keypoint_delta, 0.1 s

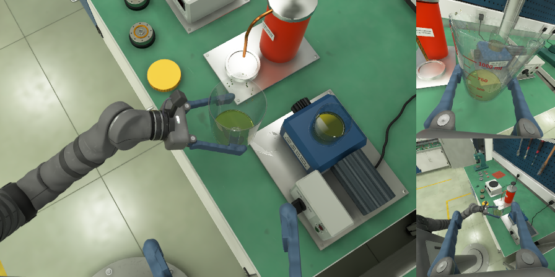R 12 458 44, -18 52 84, 97 -7 25, 124. L 54 945 341, 92 37 15, 18 -6 -98, 112. Camera 1069, 0 95 31, 100 0 0

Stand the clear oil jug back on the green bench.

R500500500500500500500500500 L473541513504504528490491511
